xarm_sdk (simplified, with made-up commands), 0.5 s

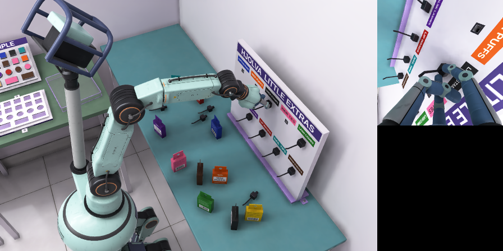R 625 -50 1177, 69 0 -73, 73 0 69, 24, tips 0 28 102, 14 5 150, -16 5 151. Base. Camera -35 -839 2231, 26 59 -76, 91 -42 -2
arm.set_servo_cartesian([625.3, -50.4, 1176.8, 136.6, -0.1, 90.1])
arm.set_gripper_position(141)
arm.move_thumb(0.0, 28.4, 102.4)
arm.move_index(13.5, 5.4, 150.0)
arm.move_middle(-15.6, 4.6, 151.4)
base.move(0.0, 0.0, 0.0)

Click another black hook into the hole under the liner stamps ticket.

arm.set_servo_cartesian([648.7, -49.9, 1175.6, 136.9, -0.1, 90.2])
arm.set_gripper_position(51)
arm.move_thumb(0.0, 28.1, 102.6)
arm.move_index(-0.1, 1.5, 144.7)
arm.move_middle(-2.5, 3.5, 146.8)
base.move(-0.1, 0.0, 0.0)
